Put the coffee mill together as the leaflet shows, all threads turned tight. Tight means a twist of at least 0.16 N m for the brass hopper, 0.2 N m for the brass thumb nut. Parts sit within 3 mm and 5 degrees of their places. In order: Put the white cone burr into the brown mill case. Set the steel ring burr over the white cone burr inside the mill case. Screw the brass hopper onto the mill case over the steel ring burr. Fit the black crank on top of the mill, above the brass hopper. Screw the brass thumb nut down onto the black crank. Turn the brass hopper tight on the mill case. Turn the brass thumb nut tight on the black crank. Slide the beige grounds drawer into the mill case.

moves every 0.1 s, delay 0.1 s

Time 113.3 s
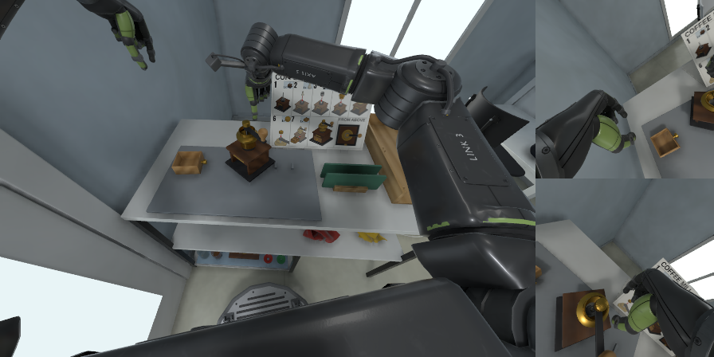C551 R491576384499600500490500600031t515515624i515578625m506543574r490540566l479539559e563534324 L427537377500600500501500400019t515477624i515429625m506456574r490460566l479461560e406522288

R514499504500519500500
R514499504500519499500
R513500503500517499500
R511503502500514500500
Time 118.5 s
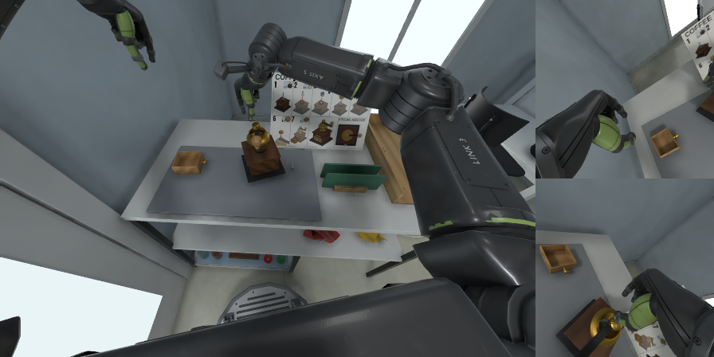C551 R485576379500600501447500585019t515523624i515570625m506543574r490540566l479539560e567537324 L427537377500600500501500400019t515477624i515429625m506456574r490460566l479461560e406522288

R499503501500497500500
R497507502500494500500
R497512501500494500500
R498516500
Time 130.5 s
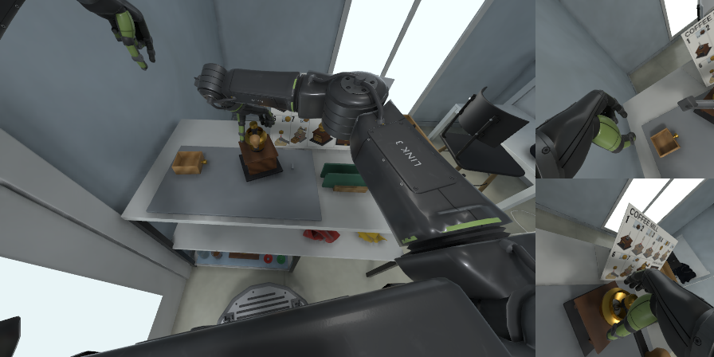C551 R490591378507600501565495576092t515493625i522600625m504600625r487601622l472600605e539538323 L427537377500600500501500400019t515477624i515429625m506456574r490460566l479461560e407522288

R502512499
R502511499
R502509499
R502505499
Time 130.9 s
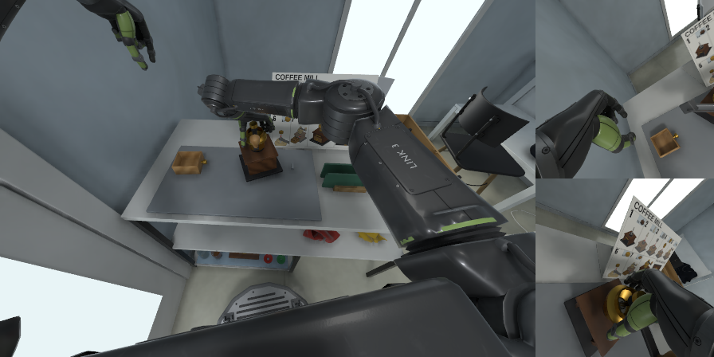C551 R490597378507600501565495576092t515493625i522600625m504600625r487601622l472600605e539541323 L427537377500600500501500400019t515477624i515429625m506456574r490460566l479461560e407522288

hold
hold
Rt500507500i499490500m500492500r500492500l500497501
Rt500511500i499487500m500488500r500488500l500494503
Rt500510500i500488500m500488500r500488500l500496502
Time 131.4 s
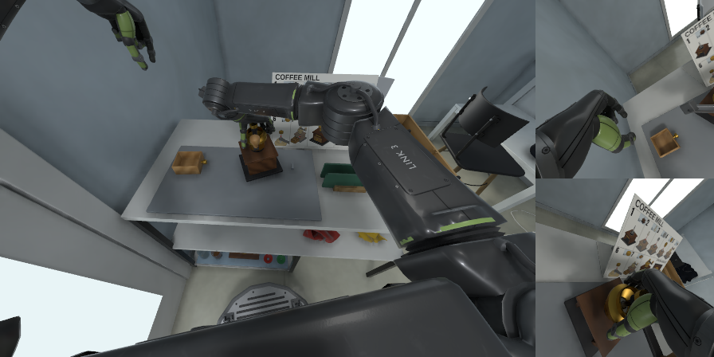C551 R491598378507600501565495576088t515495625i521597625m504598625r487599622l472599605e540542323 L427537377500600500501500400019t515477624i515429625m506456574r490460566l479461560e407522288

Rt500509499m500489500r500489500l500487503
Rt500508501i500494501m500499500r500495500l500491502
Rt501525499i499486500m500497499
Rt502542494i499478498m500493498r500495500
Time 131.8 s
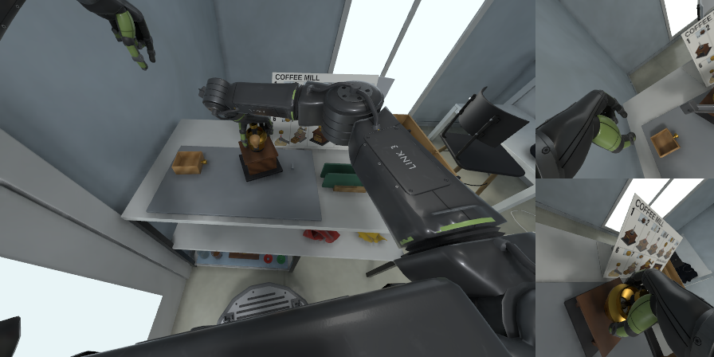C551 R491598378507600501565495576070t515502624i521588625m504587626r487585622l472586609e540542323 L427537377500600500501500400019t515477624i515429625m506456574r490460566l479461560e407522288

Rt502543493i499477497m500491498
Rt502544491i499474496m500487498r501494499l500497500
Rr501494499l500496500
hold
Rm501489499r500494500
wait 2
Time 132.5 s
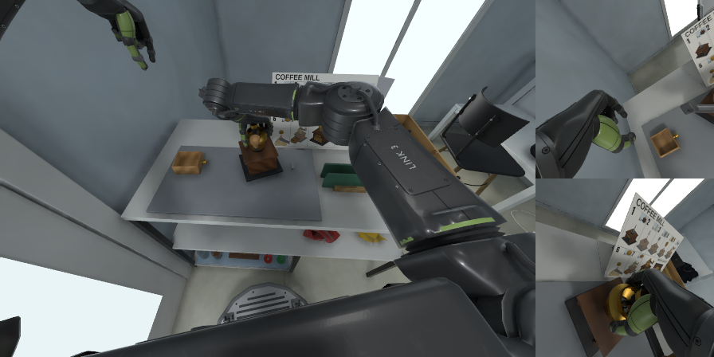C551 R490598377507600500565495576066t516505625i521586625m504585625r487583622l472583609e540542323 L427537377500600500501500400019t515477624i515429625m506456574r490460566l479461560e407522288

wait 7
R502496499
R502495499
R501494499
hold
R501493499t500544491i499475497r501494499
hold
hold
R500494499501497500500
R499494498500494501500
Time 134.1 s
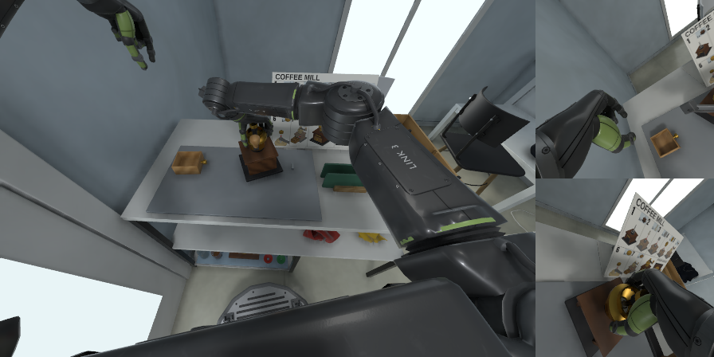C551 R490598377507600500565496576066t515505625i521586625m504585625r487583622l472583609e540542323 L427537376500600499501499400019t515477624i515429625m506456574r490460566l479461560e407522287

R497495498500492502500
R495496499500490502500
R493496498499489502500
R492497498499489503500
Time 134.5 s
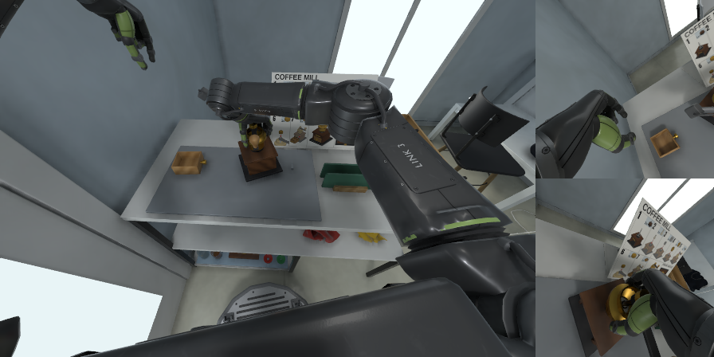C551 R489598377504600500556497583066t515505625i520586625m504586625r487583621l472583609e543541324 L427537376500600500501500400019t515477624i515429625m506456574r490460566l479461560e406522287

R491497498499489503500
R490497498499489503500
R488497498499488502500t506541492i500475497r502493500
R487498498499487502500t508540493i500476497m501490498
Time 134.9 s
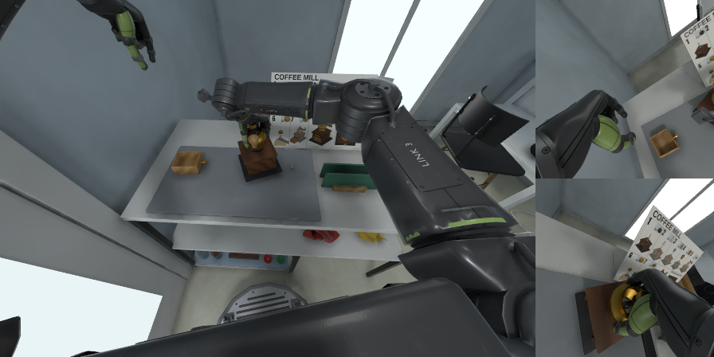C551 R488598377501600499544500590064t509506624i520586625m504585625r487584621l472583609e546541325 L427537377500600500501500400019t515477624i515429625m506456574r490460566l479461560e406522288

R486498498499486502500t510538494i500478498
R486498498500485501500t511537494i500479498m501492498
R485498498500484501500t512536495i500481499
R485499499500483501500t512535495m500493499
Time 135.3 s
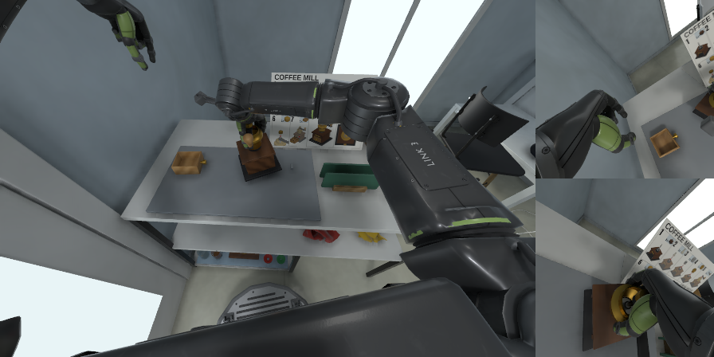C551 R484598377501600499526501597063t509506624i520584625m504584625r487581622l472583609e549541325 L427537377500600500501500400019t515477624i515429625m506456574r490460566l479461560e406523288

R485501499500483501500t512534496i501482499m500494500r500496499
R485501498500484500500r500498499
R486498498501484500500t505527497i500492499m501497500r501494499
R488497496500484500500t497512496i500494499m501492499r501497500l503497501
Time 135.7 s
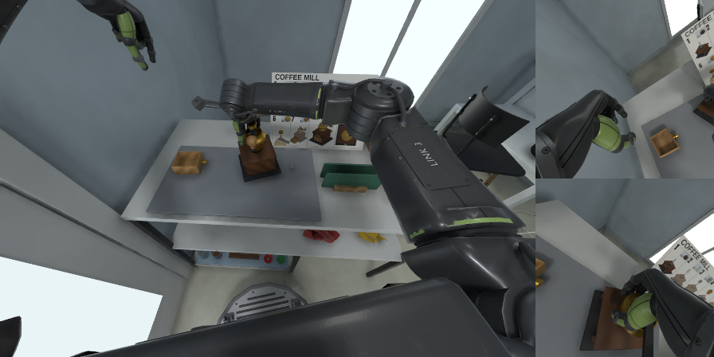C551 R480598377500600499503501600027t521532622i520568624m504579625r487582622l470586608e552541325 L427537377500600499501499400019t515477624i515429625m506456574r490460566l479461560e407522288

R491498494500484500500t494478503i501513502m500503501r500501500l502498501
R494500495500485500500l501500500
R497501498500491500500
Ri500504500m500502500l500501500
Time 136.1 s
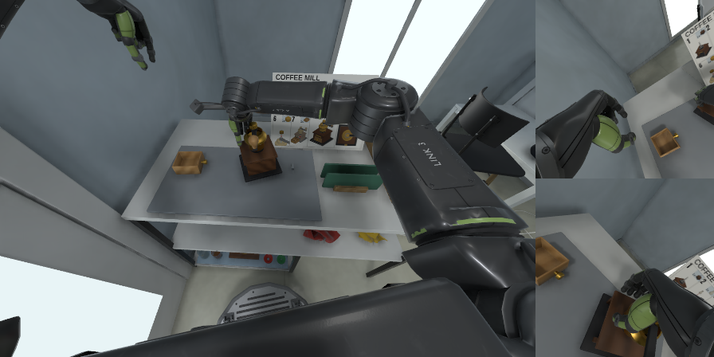C551 R477598376501600499481501598049t515516625i521579626m504580626r487581621l472583609e554541325 L427537377500600500501500400019t515477624i515429625m506456574r490460566l479461560e406522288

hold
Rt500499500
hold
R501496499t500492500i500507500m500507500r500508500l500507500
R499487499t500489500i500510500m500511500r500511500l500509499
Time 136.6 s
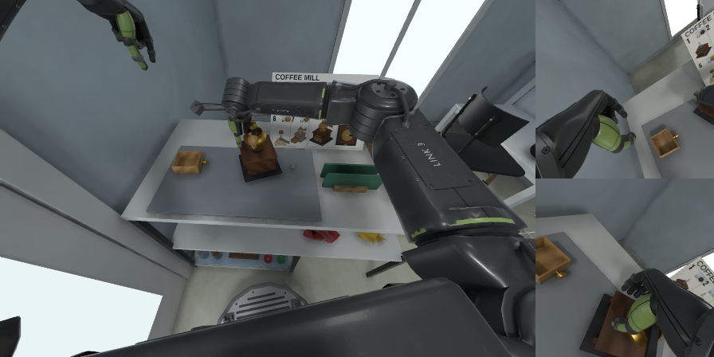C551 R476598376501600499480501598054t515513625i521581626m504581625r487582621l472584609e554542325 L427537377500600500501500400019t515477624i515429625m506456574r490460566l479461560e407522288

R497477498t500493500i500506500m500507500r500506500l500506499
R497469498501499500500t500486500i500513500m500514500r500511500l500510495
R498461498502498500500t500484498i500514499m500516500r500513500l500512494
R501455498502496501500
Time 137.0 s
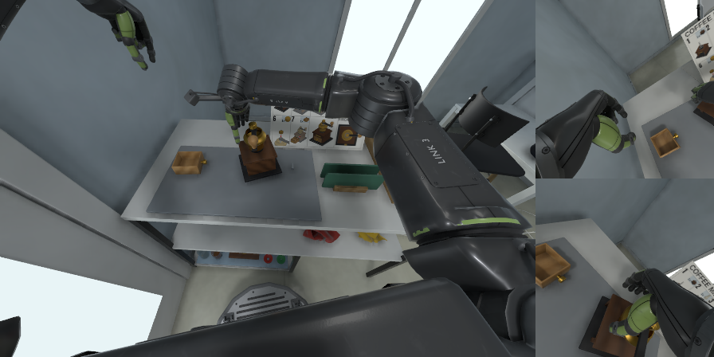C551 R475590376501600499479501598078t515501625i521593626m504593626r487593622l472594608e553538325 L427537377500600500501500400019t515477624i515429625m506456574r490460566l479461560e407522288

R508456499503495501500i500505498r500507500
R520466502505493501500i500503499r500504500
R532479504506491501500r500503500
R544491506507489502500
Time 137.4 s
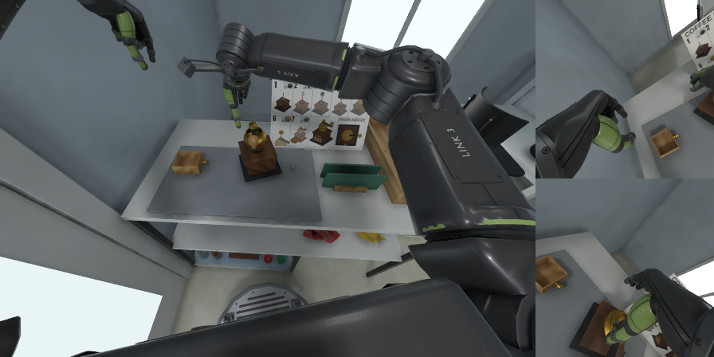C551 R478573377500600504472496596096t515488623i521603625m504606626r487606622l472603603e559530323 L427537377500600500501500400019t515477624i515429625m506456574r490460566l479461560e407522288

R552499507508488503500
R556502508508488502500
R556502508508488502500
R554503507508488502500
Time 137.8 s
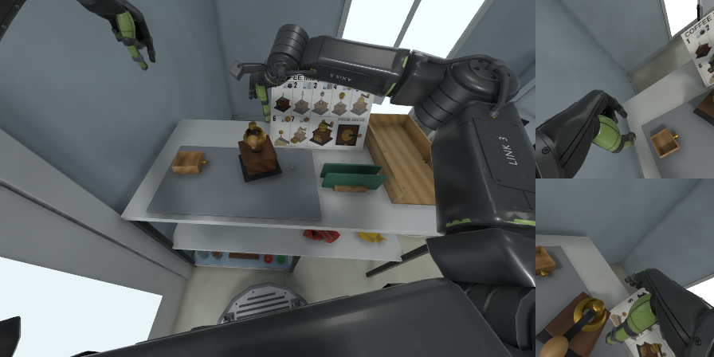C551 R498571380495599515456484589096t515488623i521606624m504606626r487607622l472603603e582533319 L427537377500600500501500400019t515477624i515429625m506456574r490460566l479461560e406522288

R551506507508488502500
R543512506507489502500
R532522504506491501500
R518535502504493500500
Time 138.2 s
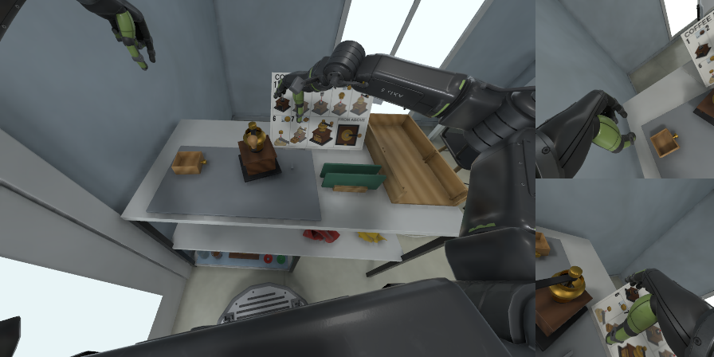C551 R519574385488596525442472577096t515488623i521606624m504606626r487607622l472603603e603540310 L427537377500600500501500400019t515477624i515429625m506456574r490460566l479461560e406522288

R507545500503495500500
R500550499503496501500
R498552498502497501500
R498549498502497500500
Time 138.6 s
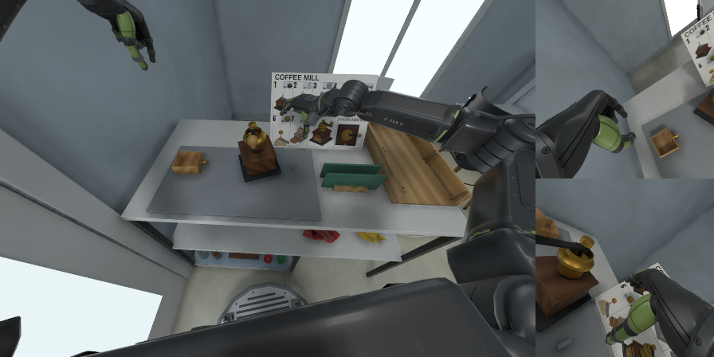C551 R524593385484594529436468570096t515488623i521606624m504606626r487607622l472603603e607550307 L427537377500600500501500400019t515477624i515429625m506456574r490460566l479461560e406522288

R497543498
R495535498501499500500
R494528498501499500500
R492520497
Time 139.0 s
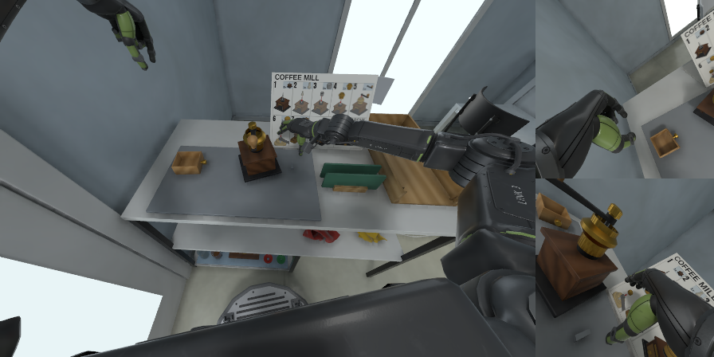C551 R523614385483594531434466567096t515488623i521606624m504606626r487607622l472603603e605561308 L427537377500600500501500400019t515477624i515429625m506456574r490460566l479461560e406522288

R491512496
R489505497500500500500
R488500498500498500500
R488499500500496500500
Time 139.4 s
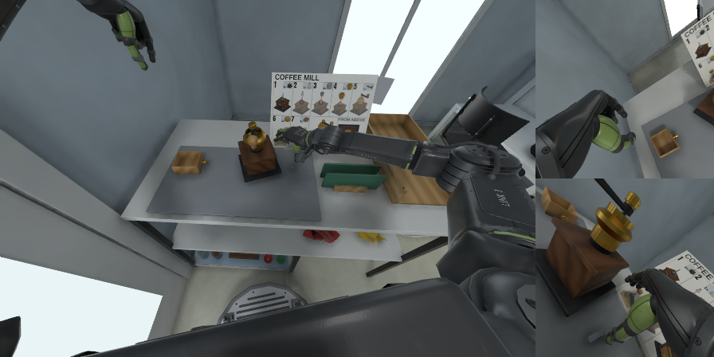C551 R519619384483594531434466567096t515488623i521606624m504606626r487607622l472603603e603564308 L427537377500600500501500400019t515477624i515429625m506456574r490460566l479461560e406522288

R489499502500495500500e491488509
R489499503500494500500e488485511
R489498503500493500500e486483512
R486498501500493501500e484479513
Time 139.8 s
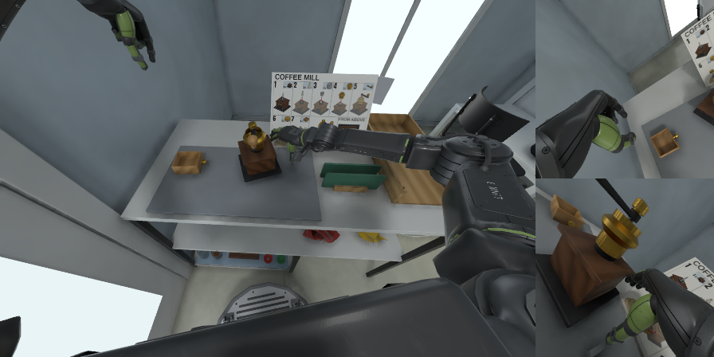C551 R515619385481594529429466562096t515488623i520605625m504606626r487607622l472603603e599560312 L427537377500600500501500400019t515477624i515429625m506456574r490460566l479461560e406522288

R482499499500492501500e478473516
R478499496499491500500i503507498e470462518 Le502501501
R482497498500494499500i504509497e467457516 Le502500501
R489495497502497499500i507509497e479471509
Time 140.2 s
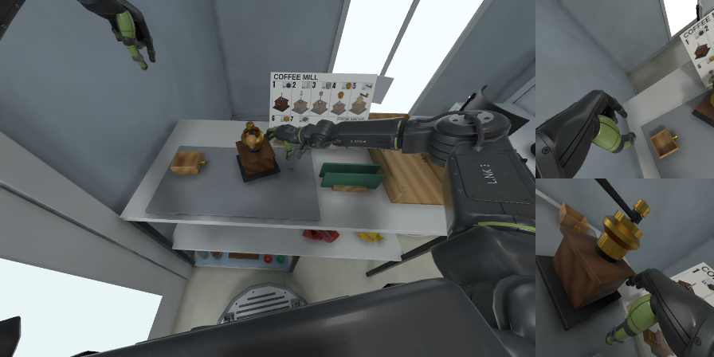C551 R510620387477594526424466556096t515488623i515600625m503606625r487607622l472603603e591548317 L427536377500600500501500400019t515477624i515429625m506456574r490460566l479461560e405522288

R493494495i507510497
Ri507511496
Ri508513496
Ri508512496
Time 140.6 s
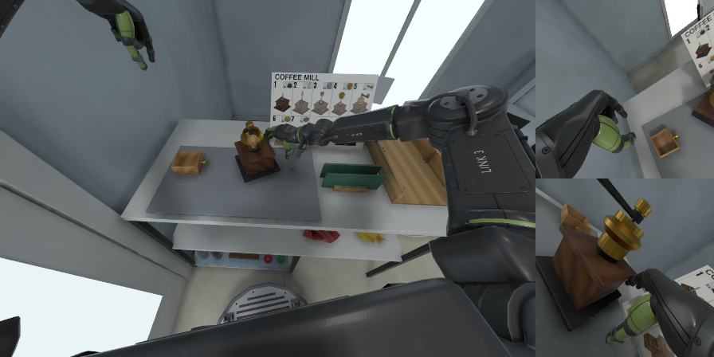C551 R510620388477594526423466555096t515488623i517601625m504606625r487607622l472603603e587542319 L427537377500600500501500400019t515477624i515429625m506456574r490460566l479461560e406522287

Ri509512496
Ri509512495
Ri509512495
R490494493i509512495
hold
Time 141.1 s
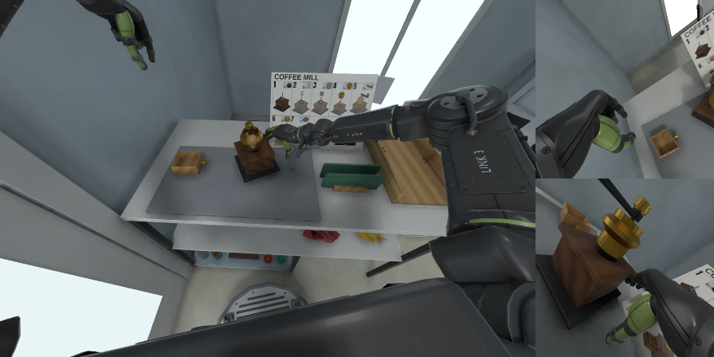C551 R510620388478594526424466555096t515488623i520604625m504606625r487607622l472603603e587542318 L427537376500600499501499400019t515477624i515429625m506456574r490460566l479461560e405522287

hold
Ri508512495
hold
hold
Ri507513494
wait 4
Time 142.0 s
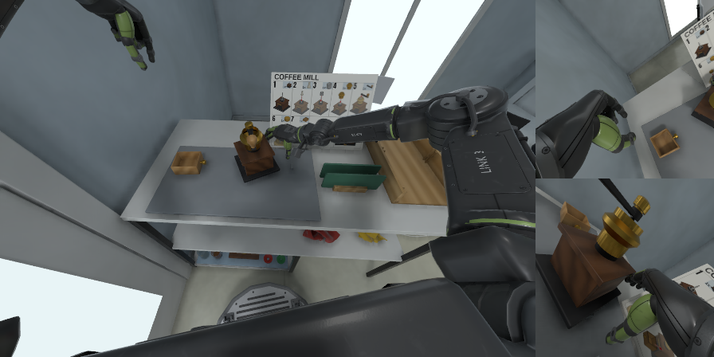C551 R511620388478594526424466555096t515488623i522605625m504606625r487607622l472603603e587542318 L427537376500600499501499400019t515477624i515429625m506456574r490460566l479461560e405522287

hold
hold
hold
Ri506512495
hold
Ri506513494
hold
hold
hold
Ri506515494
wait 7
Ri506511495
hold
hold
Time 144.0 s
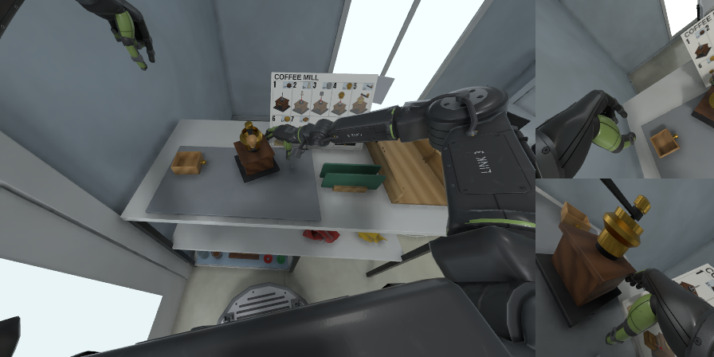C551 R511620388478594526424466555096t515488623i521606624m504606625r487607622l472603603e587542318 L427537377500600499501499400019t515477624i515429625m506456574r490460566l479461560e405522287

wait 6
Ri506511495
hold
hold
hold
hold
R484496495501496500500e482490505
R479498495500495499500e471483509
R475500494499494498500e467485510
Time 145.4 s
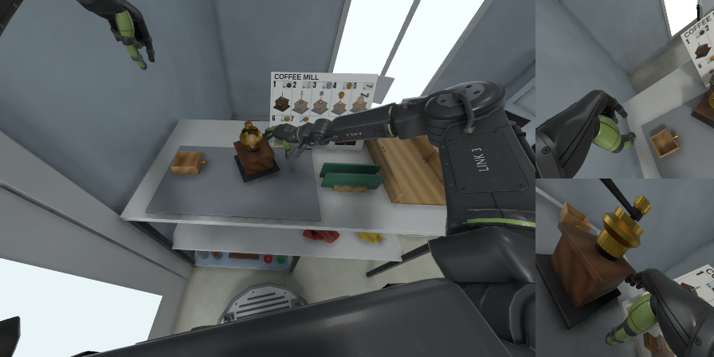C551 R509620388478594526423467554096t515488623i519604625m504606625r487607622l472603603e582539320 L427536377500600500501500400019t515477624i515429625m506456574r490460566l479461560e405522288

R473501495500493498500e465486509
R470502495500492497500i509514494e464489508
R471501495499492496500i509514494e467494507
R473499494499492497500i510512495e473497505
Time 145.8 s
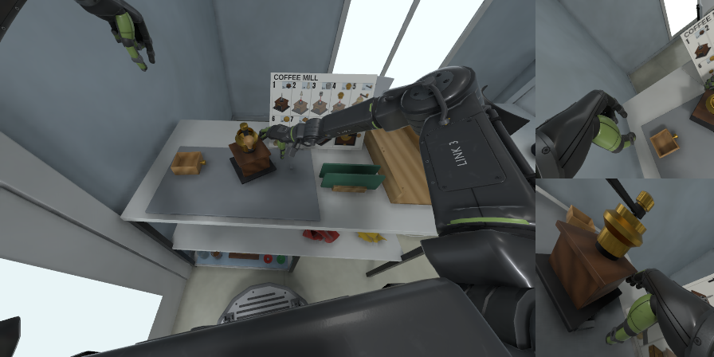C551 R503622389478595524420468550096t515488623i519608623m504606625r487607622l472603603e574536322 L426537377500600499501499400019t515477624i515429625m506456574r490460566l479461560e405523287

R477497493500492498500e478500504
R479496493501491499500i509503499e481502503
R481497492501491499500i509502499e483504503
R479497491501491500500i509502499e484505503
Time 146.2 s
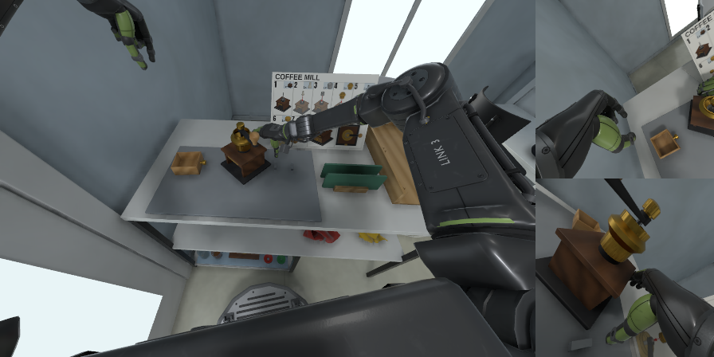C551 R497621390478595521415471544096t515488623i520610622m504606625r487607622l472603603e565536323 L427537376500600500501500400019t515477624i515429625m506456574r490460566l479461560e405522287

R479498491501491500500i510502499e485505502
R482500490e488505502
Ri510506498e491503501
Ri511507497
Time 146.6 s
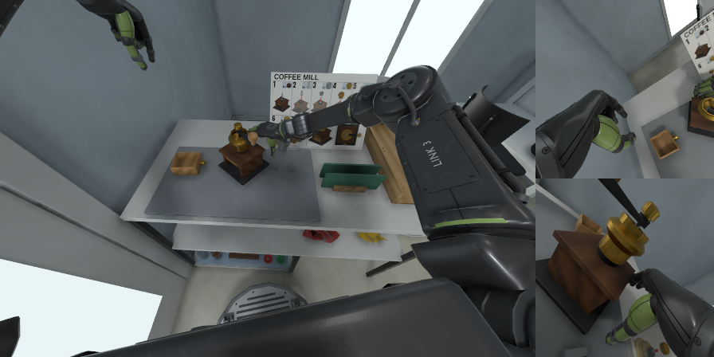C551 R494621390476595521414470540096t515488623i520605624m504606625r487607622l472603603e563537324 L427537376500600499501499400019t515477624i515429625m506456574r490460566l479461560e405522287

hold
hold
hold
R490499490
